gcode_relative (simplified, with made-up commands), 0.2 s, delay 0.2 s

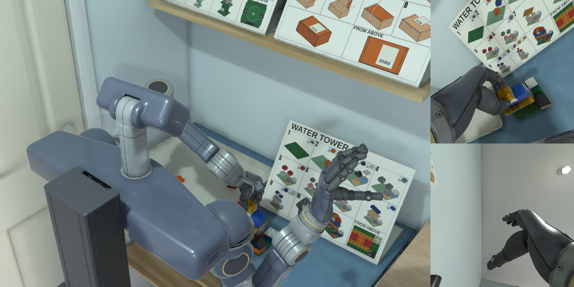R 294 -415 530, 53 -74 42, -13 41 90, 96, tips 15 -12 123, 21 106 124, 4 106 125, -13 107 122, -28 104 102. L 430 -27 131, 0 0 -100, -100 -1 0, 25, tips 15 -27 124, 24 -67 125, 6 -67 125, -10 -43 56, -22 -42 51. Base. Camera -584 -744 1229, 62 53 -58, 65 -76 1

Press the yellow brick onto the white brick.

T1 G91 G1 X0.0 Y-0.4 Z-0.1
T2 G91 G1 X-0.8 Y0.3 Z-7.4 A0.0 B0.0 C0.0 S10.5
